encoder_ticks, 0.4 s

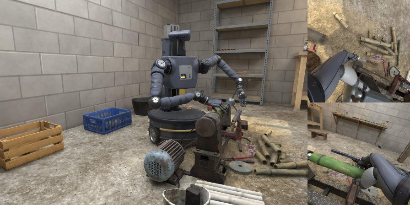R joints 34 25 -71 115 13 -41 58, 416 118 345, 4 56 -83, 78 50 38, 32, tips 15 20 124, 22 67 125, 4 66 125, -13 65 121, -28 87 110. L joints 63 122 -108 101 143 -37 39, 235 555 358, 42 -76 -50, -20 -61 77, 96, tips 15 11 123, 21 -105 125, 4 -105 125, -13 -106 122, -28 -102 103. Torso joints 169. Base. Camera 1442 -949 679, -88 43 -19, 44 90 0
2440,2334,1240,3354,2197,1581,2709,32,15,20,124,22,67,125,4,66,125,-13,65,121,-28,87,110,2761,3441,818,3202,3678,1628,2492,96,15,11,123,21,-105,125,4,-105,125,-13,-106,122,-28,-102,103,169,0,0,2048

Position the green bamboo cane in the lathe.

2440,2336,1241,3355,2197,1580,2710,17,19,63,107,20,45,117,5,52,120,-12,58,119,-28,87,110,2756,3464,822,3224,3674,1627,2490,96,15,11,124,21,-105,125,4,-105,125,-13,-106,122,-28,-104,103,170,0,0,2048
